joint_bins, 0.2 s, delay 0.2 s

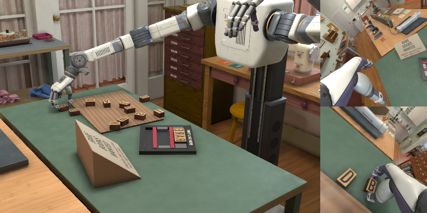R joints 57 46 -61 36 87 -39 -22, 684 -528 26, 0 0 -100, 100 2 0, 41, tips 15 17 124, 24 73 126, 7 73 126, -10 40 66, -21 39 59. L joints 115 70 -72 108 88 -98 37, 477 347 500, 0 0 -100, -100 0 0, 96, tips 15 12 123, 21 -106 124, 4 -106 125, -13 -107 122, -28 -104 102. Torso joints 799. Base. Camera 1408 1172 744, -56 -74 -37, -80 60 1

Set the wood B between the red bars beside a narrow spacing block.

135 137 117 142 128 125 141 68 128 129 128 127 127 128 128 127 128 128 128 127 128 128 127 128 128 128 128 128 128 128 255 128 128 128 128 128 128 128 128 128 128 128 128 128 128 128 128 128 128 128
